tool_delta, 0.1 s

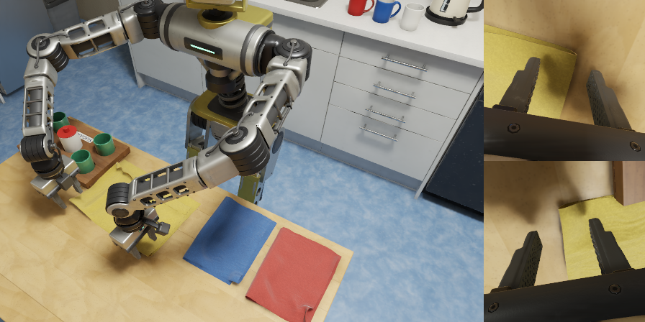R -484 846 661, 4 100 7, 51 -8 86, 50. L -243 845 504, 4 100 7, -54 8 -84, 50. Base. Camera 1691, 1 72 69, 100 -1 0

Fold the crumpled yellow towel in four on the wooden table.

R502504510500500503500 L501499510 B500500500
